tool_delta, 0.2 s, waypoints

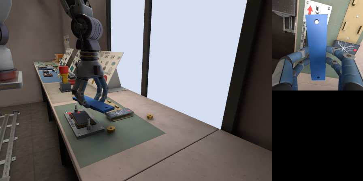R -159 191 522, 1 100 0, 66 0 76, 43, tips 18 -29 146, 18 29 146, -18 29 146, -18 -29 146. Base. Camera 290, 1 27 96, 100 -3 0

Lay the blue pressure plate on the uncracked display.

R548482517501500528485t500514496i500480494m500480494r500520494 B500500500
